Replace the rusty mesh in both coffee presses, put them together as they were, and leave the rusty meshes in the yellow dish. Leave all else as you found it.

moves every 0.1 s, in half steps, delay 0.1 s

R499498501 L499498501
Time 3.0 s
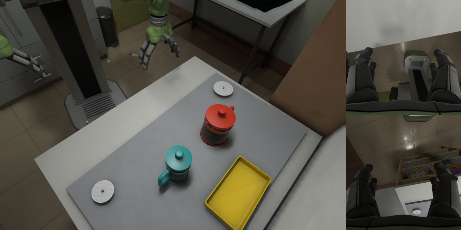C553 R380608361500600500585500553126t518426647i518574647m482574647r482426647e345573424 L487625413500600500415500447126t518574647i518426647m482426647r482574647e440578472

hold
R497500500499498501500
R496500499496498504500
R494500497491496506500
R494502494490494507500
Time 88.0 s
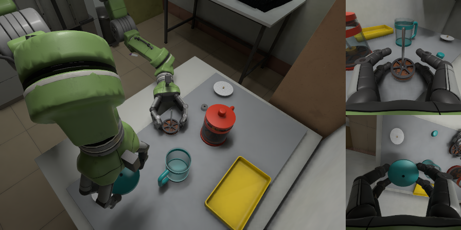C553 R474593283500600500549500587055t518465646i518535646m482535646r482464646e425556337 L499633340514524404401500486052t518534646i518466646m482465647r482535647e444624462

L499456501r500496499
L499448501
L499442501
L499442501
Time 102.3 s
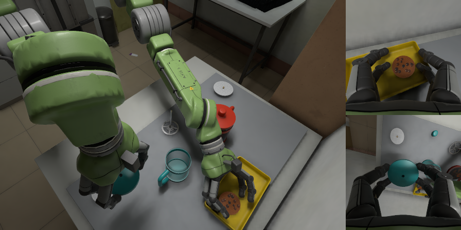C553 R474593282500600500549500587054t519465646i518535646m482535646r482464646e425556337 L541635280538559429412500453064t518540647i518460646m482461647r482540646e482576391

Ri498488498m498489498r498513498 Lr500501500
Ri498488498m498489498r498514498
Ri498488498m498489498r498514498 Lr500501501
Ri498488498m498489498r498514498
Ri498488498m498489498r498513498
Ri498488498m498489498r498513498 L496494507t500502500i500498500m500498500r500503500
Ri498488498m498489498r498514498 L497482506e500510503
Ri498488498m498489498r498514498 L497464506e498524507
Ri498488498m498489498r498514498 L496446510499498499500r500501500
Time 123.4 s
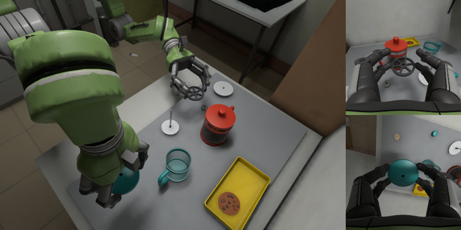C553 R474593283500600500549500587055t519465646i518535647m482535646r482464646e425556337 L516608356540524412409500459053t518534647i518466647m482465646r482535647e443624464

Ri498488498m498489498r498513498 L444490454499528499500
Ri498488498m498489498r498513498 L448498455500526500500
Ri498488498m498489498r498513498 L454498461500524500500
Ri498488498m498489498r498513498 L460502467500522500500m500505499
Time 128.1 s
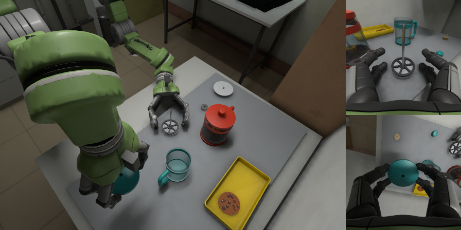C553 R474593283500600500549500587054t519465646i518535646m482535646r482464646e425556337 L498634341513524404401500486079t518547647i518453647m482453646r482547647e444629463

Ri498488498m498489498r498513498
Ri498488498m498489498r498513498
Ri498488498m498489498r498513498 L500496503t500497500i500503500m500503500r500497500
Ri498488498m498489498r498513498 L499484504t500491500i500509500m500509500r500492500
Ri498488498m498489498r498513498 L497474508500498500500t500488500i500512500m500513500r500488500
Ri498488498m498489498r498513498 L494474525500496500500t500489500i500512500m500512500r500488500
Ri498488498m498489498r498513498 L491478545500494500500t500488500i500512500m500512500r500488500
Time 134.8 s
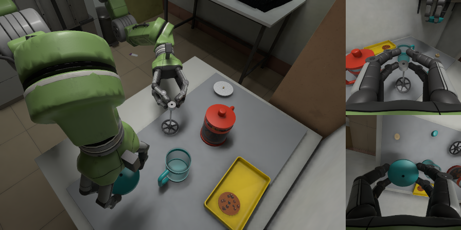C553 R474593283500600500549500587054t519465646i518535646m482535646r482464646e425556337 L499606341514524404401500485009t518513645i518487645m482483647r482519647e447621458

Ri498488498m498489498r498513498
Ri498488498m498489498r498513498
Ri498488498m498489498r498513498
Ri498488498m498489498r498513498 L499500501
Ri498488498m498489498r498513498 L500506503
Ri498488498m498489498r498513498 L500510503
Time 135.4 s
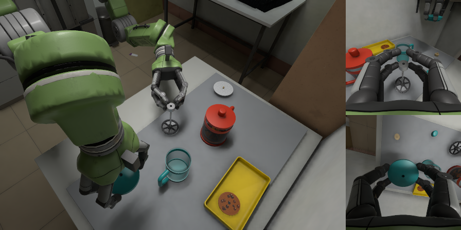C553 R474593283500600500549500587054t519465646i518535646m482535646r482464646e425556337 L499607341513524404401500486009t518513645i518487645m482483647r482519647e447622458

Ri498488498m498489498r498513498 L499508504
Ri498488498m498489498r498513498 L499506504
Ri498488498m498489498r498513498 L499506501
Ri498488498m498489498r498513498 L499506501
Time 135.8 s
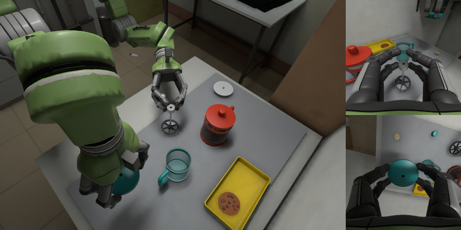C553 R474593283500600500549500587054t519465646i518535646m482535646r482464646e425556337 L499609341513524404401500486009t518513645i518487645m482483647r482519647e447622459

Ri498488498m498489498r498513498 L499504501
Ri498488498m498489498r498513498
Ri498488498m498489498r498513498
Ri498488498m498489498r498513498
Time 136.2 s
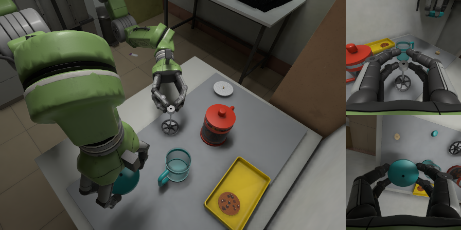C553 R474593283500600500549500587054t519465646i518535646m482535646r482464646e425556337 L499611341513524404401500486009t518513645i518487645m482483647r482519647e447623459

Ri498488498m498489498r498513498 L499500501
Ri498488498m498489498r498513498 L500512503
Ri498488498m498489498r498513498 L500526503
Ri498488498m498489498r498513498 L499538501
Ri498488498m498489498r498513498 L499546501
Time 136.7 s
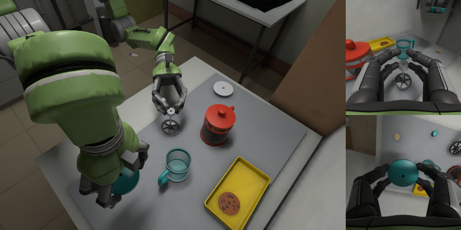C553 R474593283500600500549500587054t519465646i518535646m482535646r482464646e425556337 L499615341514524404401500486009t518513645i518487645m482483647r482519647e446623460

Ri498488498m498489498r498513498 L499548501
Ri498488498m498489498r498513498 L500548503
Ri498488498m498489498r498513498 L497542503
Ri498488498m498489498r498513498 L497534503
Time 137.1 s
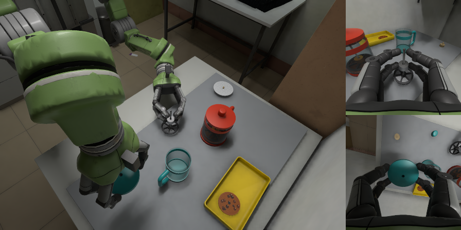C553 R474593283500600500549500587054t519465646i518535646m482535646r482464646e425556337 L499625341513524404401500486009t518513645i518487645m482483647r482519647e445625462

Ri498488498m498489498r498513498 L499524501
Ri498488498m498489498r498513498 L499518501
Ri498488498m498489498r498513498
Ri498488498m498489498r498513498
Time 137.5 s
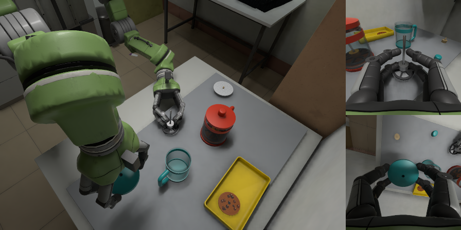C553 R474593283500600500549500587054t519465646i518535646m482535646r482464646e425556337 L499631341513524404401500486009t518513645i518487645m482483647r482519647e444627463

Ri498488498m498489498r498513498
Ri498488498m498489498r498513498
Ri498488498m498489498r498513498
Ri498488498m498489498r498513498 Lt500503500i500497500m500504498r500496498
Ri498488498m498489498r498513498 Lt500508501i500492501m500497499r500502499
Ri498488498m498489498r498513498 Lt500512501i500488501m500492499r500506500
Ri498488498m498489498r498513498 Li500490501m500492499r500506500
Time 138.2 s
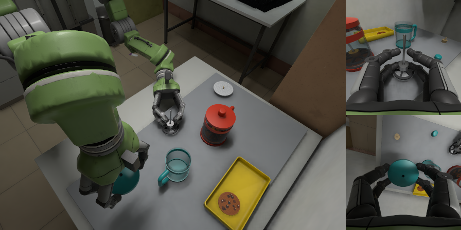C553 R474593283500600500549500587054t519465646i518535646m482535646r482464646e425556337 L499631341513524404401500486015t518516646i518485645m482482647r482519646e444627463

Ri498488498m498489498r498513498 Lm500494500
Ri498488498m498489498r498513498
Ri498488498m498489498r498513498 L500500503
Ri498488498m498489498r498513498
Ri498488498m498489498r498513498
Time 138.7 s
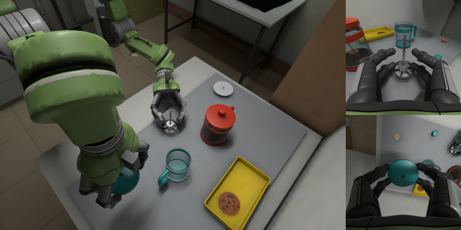C553 R474593283500600500549500587054t519465646i518535646m482535646r482464646e425556337 L499631341513524404401500486034t518525646i518475646m482475646r482525646e444627463

Ri498488498m498489498r498513498 L499498501
Ri498488498m498489498r498513498
Ri498488498m498489498r498513498
R500498506i498488498m498489498r498513498 L499498504t500501500i500499500r500501500
R504502518500496500500i498488498m498489498r498513498 L495494518500498500500
R511506534501488499500i498488498m498489498r498513498 L492490535
R517510553500480500500t500508498i498488498m498489498r498513498 L491486551499496499500
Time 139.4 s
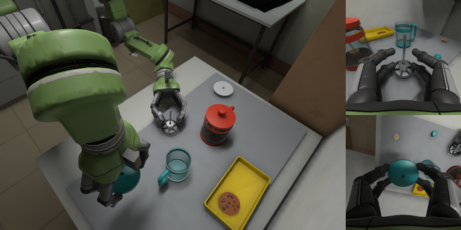C553 R474593284500600500548500587054t519465646i518535646m482535646r482464646e425556338 L498630342514524404401500486035t518526646i518475646m482475646r482526646e443626464

R524514568500476500500i498488498m498489498r498513498 L495482561497492500500
R527518574500472500500i498488498m498489498r498513498 L515484558499486501500
R530518574500472500500i498488498m498489499r498513498 L540488547500478500500
R530518571500472500500i498488498m498489499r498513498 L560492539500472500500
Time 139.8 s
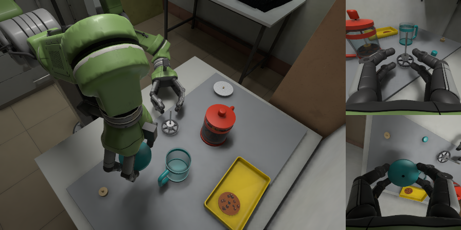C553 R480596297500600500532500595054t519465646i518535646m482535646r482464646e426561346 L499627354520524405402500479036t518526646i518474646m482475646r482526646e436625471

R528520570501472501500i498488498m498489499r498513498 L573494535500468500500
R528520573501472501500i498488498m498489498r498513498 L579496533500466500500
R528518573501472499500i498488498m498488498r498513498 L576494532500468500500
R528516573501472499500t500507499i498488498m498488498r498513498 L560492528500474500500
